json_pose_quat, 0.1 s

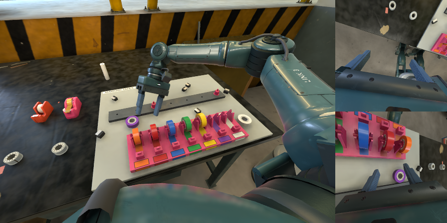R 444 -88 84, -41 44 -80, -12 84 52, 67. L 289 337 312, 0 0 -100, 0 -100 0, 110. Base. Head -22 45. Camera 105 -30 418, 66 -26 -70, -37 -93 0
{"right": {"position": [0.444, -0.088, 0.084], "rotation": [0.188, 0.116, -0.941, -0.256], "gripper": 0.067}, "left": {"position": [0.289, 0.337, 0.312], "rotation": [0.000, -1.000, 0.000, -0.001], "gripper": 0.110}, "base": [0.000, 0.000, 0.000], "head": [-0.381, 0.778]}

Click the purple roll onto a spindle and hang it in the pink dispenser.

{"right": {"position": [0.465, -0.048, 0.074], "rotation": [0.283, -0.024, -0.939, -0.191]}, "left": {"position": [0.289, 0.336, 0.312]}}
